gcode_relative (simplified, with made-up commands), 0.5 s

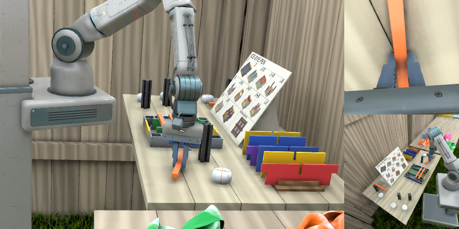R 230 -450 20, 0 1 -100, -78 62 1, 15. Base. Camera -481 -1554 544, 50 82 -28, 86 -50 8

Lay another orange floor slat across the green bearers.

G91 G1 X59.0 Y80.4 Z60.2 A-0.2 B-0.2 C6.1 S0.0
